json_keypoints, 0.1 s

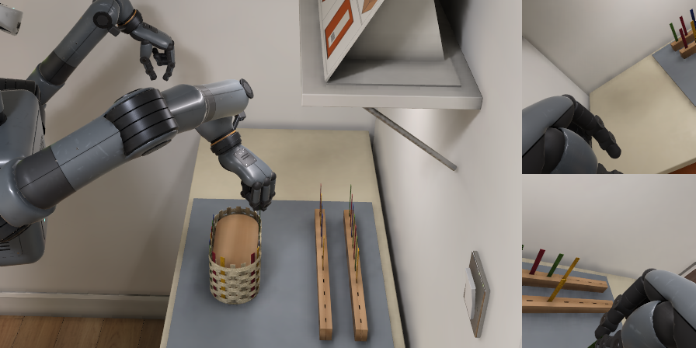R 553 -34 208, 6 -2 -100, 65 -76 5, 0, tips 17 41 123, 24 52 124, 6 45 64, -14 43 57. L 384 469 281, 0 0 -100, -100 0 0, 5, tips 17 -32 124, 25 -61 125, 6 -44 75, -13 -40 67. Base. Camera 332 -1339 1134, 14 83 -54, 99 -17 0
{"right": {"points": [545.8, -31.4, 327.5, 546.4, -25.9, 207.2, 559.5, -41.1, 208.2], "thumb": [16.8, 41.0, 123.2], "index": [23.9, 51.6, 124.1], "middle": [5.6, 45.1, 63.5], "ring": [-13.5, 42.7, 56.8]}, "left": {"points": [384.0, 469.4, 401.0, 371.7, 469.3, 281.0, 396.3, 469.3, 281.0], "thumb": [17.0, -31.5, 123.8], "index": [24.8, -61.5, 124.8], "middle": [5.6, -43.7, 75.1], "ring": [-13.1, -40.3, 66.6]}, "base": [0.0, 0.0, 0.000]}

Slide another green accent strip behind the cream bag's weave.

{"right": {"points": [545.2, -32.3, 296.4, 545.7, -26.9, 176.0, 558.9, -42.2, 177.1], "thumb": [19.9, 49.2, 120.7], "index": [22.9, 43.5, 121.3], "middle": [5.6, 45.2, 63.5], "ring": [-13.4, 42.7, 56.7]}, "left": {"points": [384.2, 469.5, 400.8, 372.1, 469.4, 280.8, 396.4, 469.4, 280.8], "thumb": [17.1, -31.7, 124.0], "index": [25.2, -61.6, 124.9], "middle": [5.6, -43.8, 75.2], "ring": [-13.2, -40.3, 66.4]}}
